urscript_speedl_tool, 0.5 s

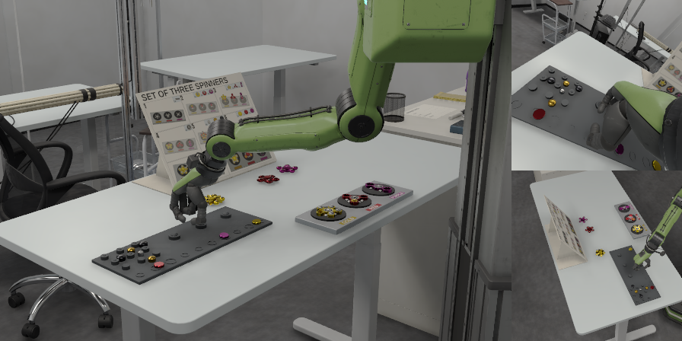R -148 605 1439, 3 99 -17, -70 14 70, 13, tips 18 27 107, 17 67 108, 6 43 74, -10 40 66. Camera 668, 0 32 95, 100 0 0

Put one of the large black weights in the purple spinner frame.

speedl(in_tool([0.219, 0.093, 0.053, -0.14, 0.01, -0.58]), a=5)
rq_move(221)
set_thumb([0.000, 0.000, 0.000])
set_index([0.000, 0.000, 0.000])
set_middle([0.000, 0.000, 0.000])
set_ring([0.000, 0.000, 0.000])
